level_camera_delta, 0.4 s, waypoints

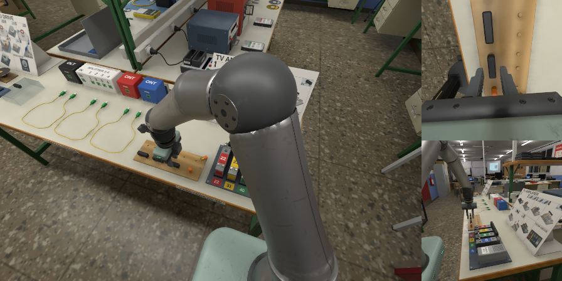R -146 615 361, 0 100 0, 33 0 94, 28. Camera 677, 0 81 59, 100 0 0

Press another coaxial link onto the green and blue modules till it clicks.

R501526500500501501500
